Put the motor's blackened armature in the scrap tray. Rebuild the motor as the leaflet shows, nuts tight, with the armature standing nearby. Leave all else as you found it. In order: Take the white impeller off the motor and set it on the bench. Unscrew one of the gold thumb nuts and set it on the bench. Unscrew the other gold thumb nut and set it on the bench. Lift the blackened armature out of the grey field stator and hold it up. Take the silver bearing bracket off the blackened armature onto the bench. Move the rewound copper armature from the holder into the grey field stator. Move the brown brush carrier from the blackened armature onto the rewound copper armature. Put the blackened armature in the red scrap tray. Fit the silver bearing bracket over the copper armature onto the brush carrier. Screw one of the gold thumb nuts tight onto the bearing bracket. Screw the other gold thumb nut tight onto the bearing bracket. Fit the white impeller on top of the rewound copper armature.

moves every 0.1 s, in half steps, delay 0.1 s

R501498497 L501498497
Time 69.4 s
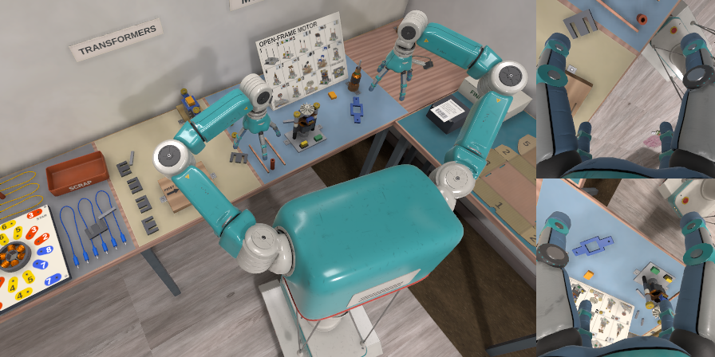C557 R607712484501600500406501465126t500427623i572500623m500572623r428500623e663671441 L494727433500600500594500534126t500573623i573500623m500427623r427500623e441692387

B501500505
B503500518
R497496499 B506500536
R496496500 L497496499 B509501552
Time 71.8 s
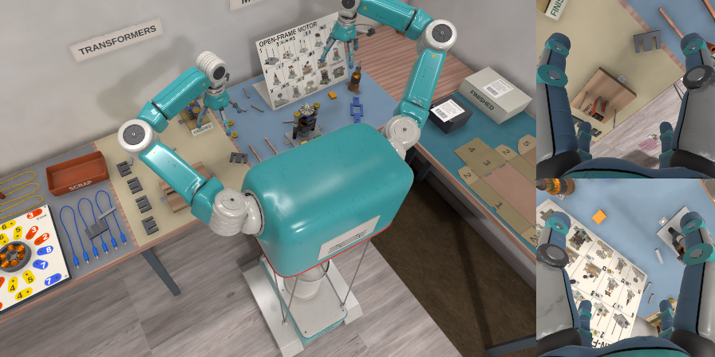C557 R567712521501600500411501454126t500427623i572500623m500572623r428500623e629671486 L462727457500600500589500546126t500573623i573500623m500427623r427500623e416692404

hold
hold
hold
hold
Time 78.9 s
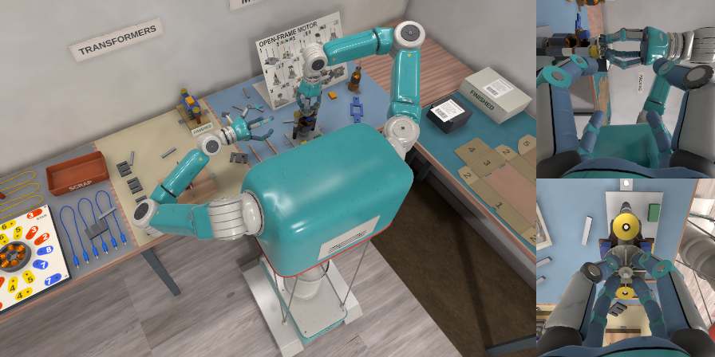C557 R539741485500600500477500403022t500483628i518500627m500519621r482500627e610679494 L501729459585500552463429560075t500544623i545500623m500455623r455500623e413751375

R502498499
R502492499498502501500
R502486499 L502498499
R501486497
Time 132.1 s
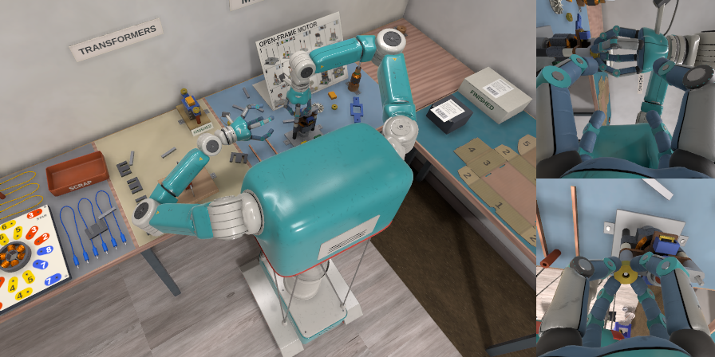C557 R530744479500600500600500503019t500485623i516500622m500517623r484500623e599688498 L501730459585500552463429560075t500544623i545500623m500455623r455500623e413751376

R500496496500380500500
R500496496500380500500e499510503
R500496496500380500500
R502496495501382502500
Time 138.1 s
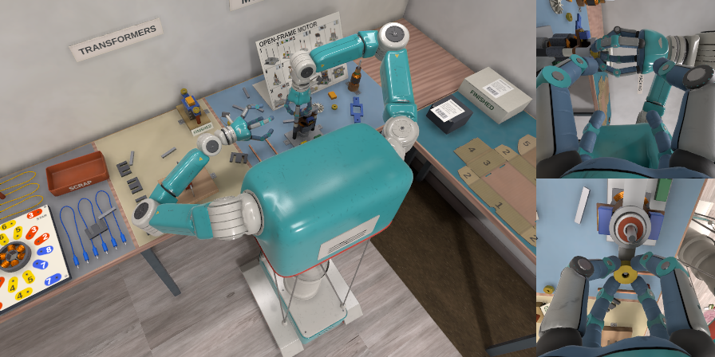C557 R530744479500600500497500400020t500484623i516500623m500517624r483500623e599681496 L501730459585500552463429560075t500544623i545500623m500455623r455500623e413751376

R499498498501382502500i484500492m500481490
R499496498501380502500
R499498498500380500500
R499498498500380500500e497514503
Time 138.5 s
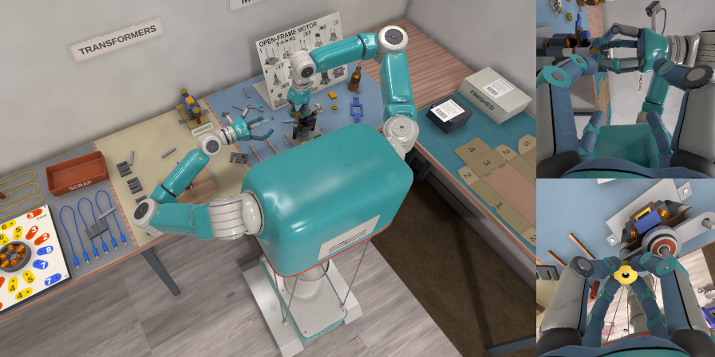C557 R530744479500600500575500434019t500484623i516500623m500517624r483500623e599685497 L501730459585500552463429560075t500544623i545500623m500455623r455500623e413751376

R499498496501382502500i483500491m500481490
R499496496501380502500t500514493i481500490m500479489r520500489
R500498496501380502500m500479488
R500498496501382502500e501508502
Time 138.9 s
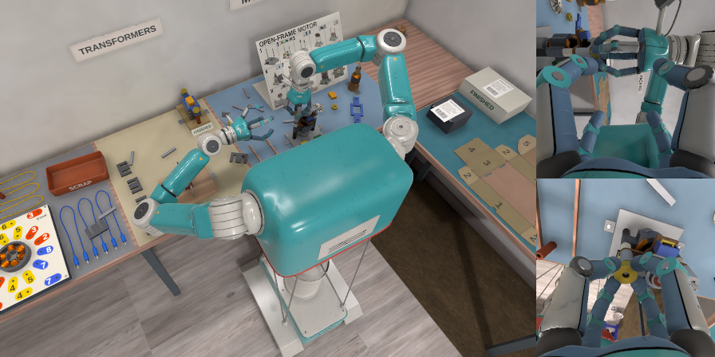C557 R530744479500600500599500515019t500485623i516500623m500517624r484500623e599688498 L501730459585500552463429560075t500544623i545500623m500455623r455500623e413751376

R500498496500380500500
R500498496500380500500
R500498496501380502500
R502498495501382502500
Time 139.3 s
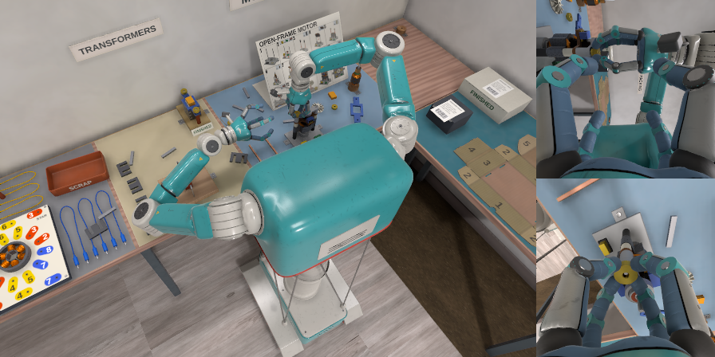C557 R530744479500600500552500585019t500485623i516500623m500517623r484500623e599690498 L501730459585500552463429560075t500544623i545500623m500455623r455500623e413751376

R502498495500380500500
R502498495500380500500e501510502
R503498497500380500500
R503498497500382500500
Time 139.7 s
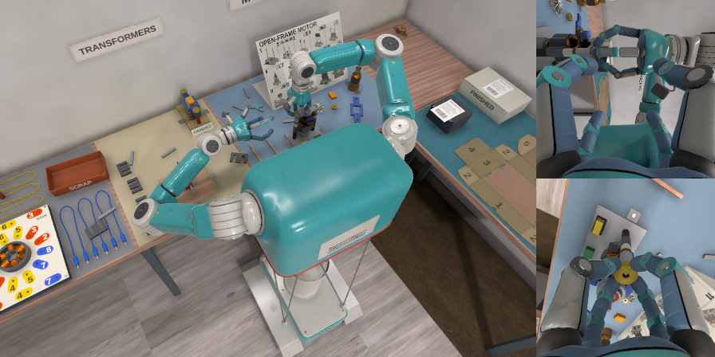C557 R530744479500600500468500595019t500485623i516500623m500517623r484500623e599694499 L501730459585500552463429560075t500544623i545500623m500455623r455500623e413751376

R503498497500380500500
R503498497500380500500e501510502
R503498497500382500500
R503498497500394500500
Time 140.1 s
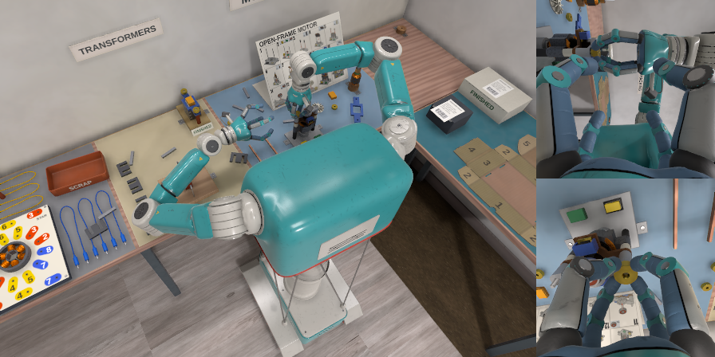C557 R530744479500600500407500536019t500485623i516500623m500517623r484500623e599696499 L501729459585500552463429560075t500544623i545500623m500455623r455500623e413751376

R503498497500408500500
R501498497500446500500
R501498497500480500500
hold
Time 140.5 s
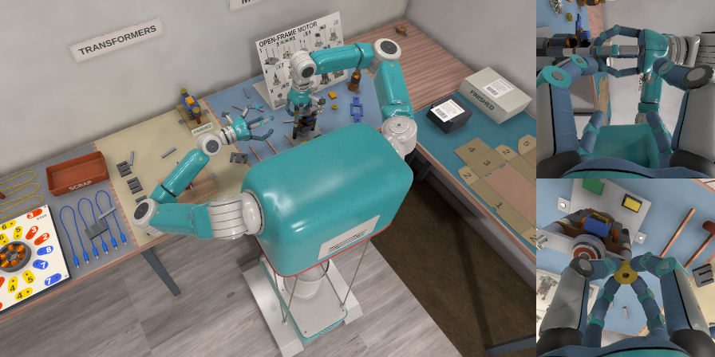C557 R530744479500600500401500484019t500485623i516500623m500517623r484500623e598698499 L501730459585500552463429560075t500544623i545500623m500455623r455500623e413751376

hold
R503498497500502500500t500507496i490500495m500489495r511500495
R503498497500510500500t500501500i499500500m500499500r501500500
R501498497500538500500t500498500i502500500m500501500r499500500
R501498497500572500500t500497500i503500500m500502500r498500500
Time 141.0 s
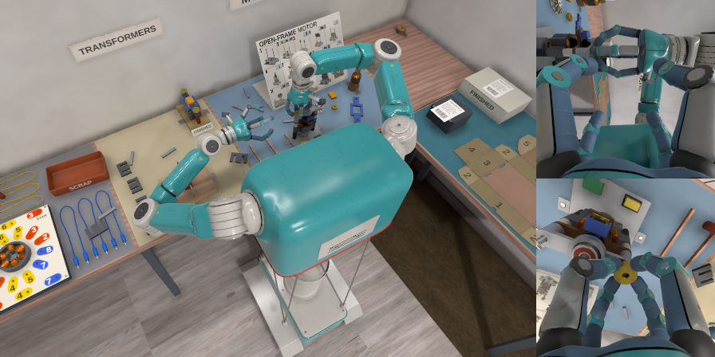C557 R530744479500600500401500486020t500484623i516500623m500518624r483500623e599698499 L501730459585500552463429560075t500544623i545500623m500455623r455500623e413751376

R501498497499598498500t500496499i504500499m500503499r497500499e504484499
R501498497499614498500t500496500i504500500m500504500r497500500
R499498498500620500500r497500499
R499498498500618500500m500502500r498500500
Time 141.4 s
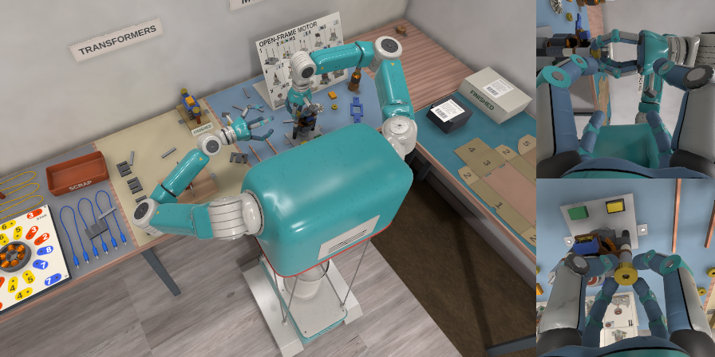C557 R530744479501600500413501550027t500480623i520500623m500521624r479500623e598696499 L501730459585500552463429560075t500544623i545500623m500455623r455500623e413751376

R500496500500620500500r499500500
R502496499500620500500
R502496499500620500500
R499498498499618498500m500499500e499486498
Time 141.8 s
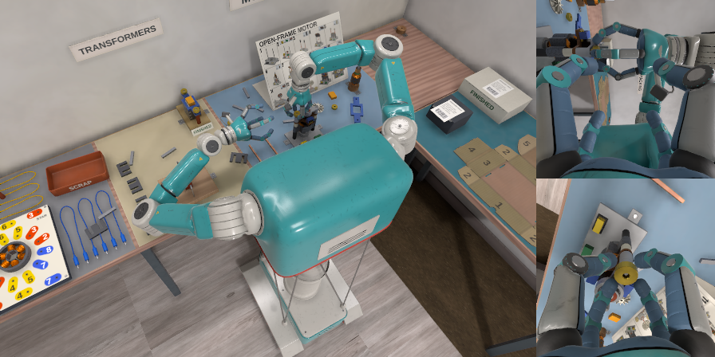C557 R530744479500600500483500598030t500479623i521500623m500523624r478500623e599694499 L501730459585500552463429560075t500544623i545500623m500455623r455500623e413751376

R497498499500620500500
R499496498500620500500
R502498499500620500500
R500498500500620500500e500480496
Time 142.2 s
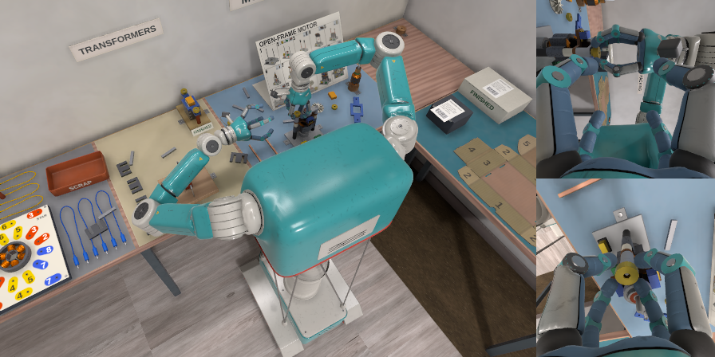C557 R530744479500600500564500577030t500479623i521500623m500522624r478500623e599691498 L501730459585500552463429560075t500544623i545500623m500455623r455500623e413751376

R500498500500620500500
R502496499500620500500m500501500
R502496499500618500500
R502498499499618498500
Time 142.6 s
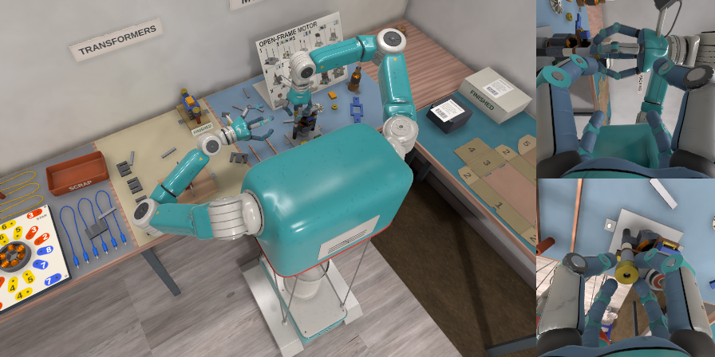C557 R529744479500600500600500499029t500479623i521500623m500521623r478500623e599687498 L501730459585500552463429560075t500544623i545500623m500455623r455500623e413751376

R502498499499618498500
R500496500500620500500
R502496499500620500500e502480495
R502498499500620500500
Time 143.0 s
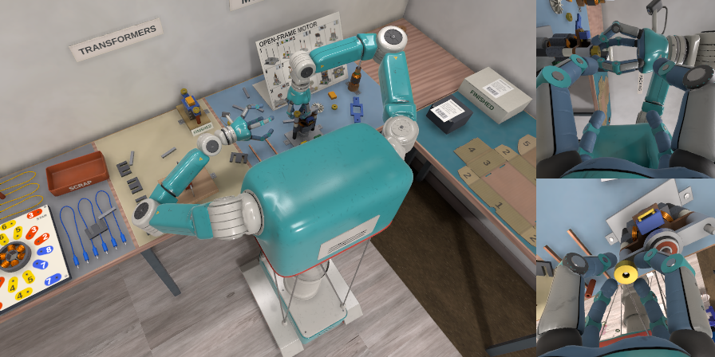C557 R530744479500600500564500423030t500479623i521500623m500522623r478500623e599685497 L501730459585500552463429560075t500544623i545500623m500455623r455500623e413751376

R504498499500620500500i502500501
R504498499500618500500
R501498497500618500500i501500500
R501498497499618498500e497478493
